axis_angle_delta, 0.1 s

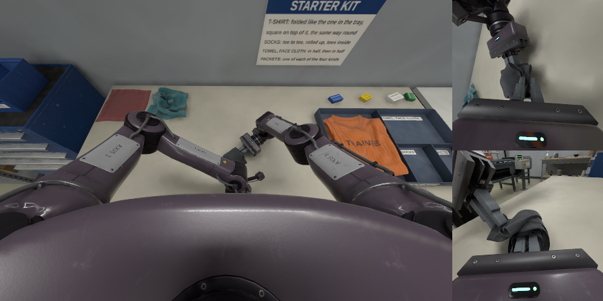R 430 -44 32, -52 80 -32, 83 55 3, 4. L 373 -63 55, 73 -12 -67, -67 -29 -68, 11. Base. Head 0 63. Camera 120 -1 713, 45 0 -89, 0 -100 0

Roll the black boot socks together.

right position: 0.0 0.0 0.0; rotation: -0.88 0.47 -0.13 0.2; gripper: 0.0
left position: -0.6 0.1 0.6; gripper: 2.4
base: 0.0 0.0 0.0
head: 0.1 0.0
